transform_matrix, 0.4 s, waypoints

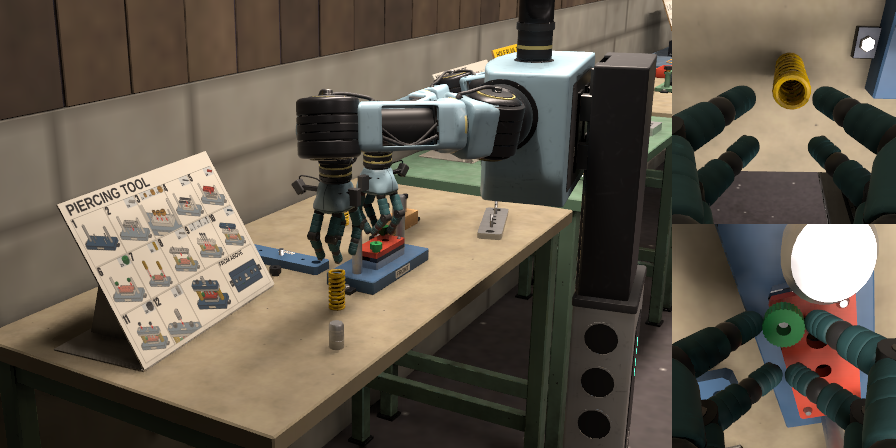R 379 -97 85, 0 0 -100, -92 38 0, 24, tips 18 -20 130, 19 20 131, -19 8 127, -19 -9 127. L 366 158 119, -1 0 -100, -16 -99 0, 33, tips 19 25 131, 19 -25 131, -19 -25 131, -19 25 131. Base. Camera -237 1608 665, 37 -88 -30, -92 -38 -1
right matrix: -0.384 -0.923 -0.002 0.379 -0.923 0.384 -0.002 -0.097 0.002 0.002 -1.000 0.085; gripper: 0.024; thumb: 0.018 -0.020 0.130; index: 0.019 0.020 0.131; middle: -0.019 0.008 0.127; ring: -0.019 -0.009 0.127
left matrix: 0.987 -0.160 -0.008 0.366 -0.160 -0.987 -0.001 0.158 -0.008 0.002 -1.000 0.119; gripper: 0.033; thumb: 0.019 0.025 0.131; index: 0.019 -0.025 0.131; middle: -0.019 -0.025 0.131; ring: -0.019 0.025 0.131
base: 0.000 0.000 0.000

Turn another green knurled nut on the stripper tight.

right matrix: 0.412 -0.911 -0.001 0.365 -0.911 -0.412 -0.003 -0.096 0.002 0.002 -1.000 0.085; gripper: 0.018; thumb: 0.018 -0.019 0.130; index: 0.019 0.014 0.129; middle: -0.019 0.012 0.129; ring: -0.019 -0.011 0.129
left matrix: 0.987 -0.160 -0.008 0.366 -0.160 -0.987 0.000 0.158 -0.008 0.001 -1.000 0.119; gripper: 0.034; thumb: 0.018 0.025 0.131; middle: -0.019 -0.024 0.131
